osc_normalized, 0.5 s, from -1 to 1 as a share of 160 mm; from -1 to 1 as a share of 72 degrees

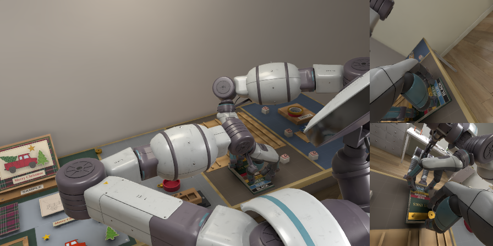R 680 -17 47, -1 1 -100, -93 36 1, 33, tips 21 32 153, 33 85 155, 9 85 154. L 572 -54 32, 24 1 -97, -7 100 -1, 35, tips 21 -32 153, 33 -88 154, 9 -87 154. Base. Camera -238 489 819, 81 -29 -51, -37 -93 -5

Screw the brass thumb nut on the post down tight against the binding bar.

[0.000, 0.000, 0.000, 0.000, 0.000, 0.000, 0.67, 0.002, 0.022, 0.001, 0.000, -0.067, 0.000, -0.005, -0.057, 0.008, 0.000, 0.000, 0.000, 0.000, 0.000, 0.000, 0.35, -0.001, 0.009, 0.003, 0.000, 0.000, 0.000, 0.000, -0.006, 0.006, 0.000, 0.000, 0.000]
